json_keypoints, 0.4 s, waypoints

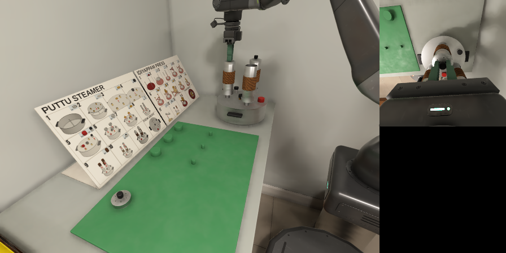R 664 -264 291, 1 -1 -100, 23 -97 1, 16. Base. Camera 254 604 468, 53 -68 -50, -80 -59 -4
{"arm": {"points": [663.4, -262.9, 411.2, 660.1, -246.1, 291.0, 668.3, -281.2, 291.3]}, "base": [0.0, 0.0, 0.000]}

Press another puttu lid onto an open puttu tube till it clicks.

{"arm": {"points": [665.0, -263.9, 410.9, 658.7, -238.5, 291.0, 670.5, -289.3, 290.9]}, "base": [0.0, -0.1, 0.000]}
